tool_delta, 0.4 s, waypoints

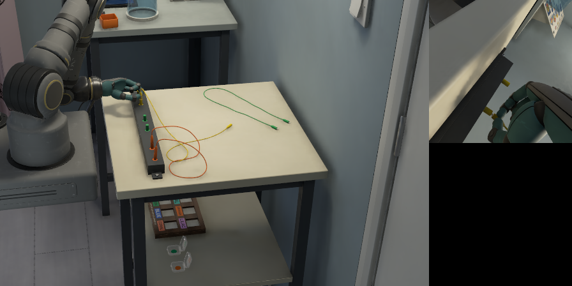R -171 911 1713, 94 17 -29, 31 -9 95, 0, tips 14 32 90, 16 45 92, 6 38 52. Base. Camera 965, 1 52 85, 100 -3 0

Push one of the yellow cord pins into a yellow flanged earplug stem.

R508500501500498499501t504521486i506478479m500500500 B500500500
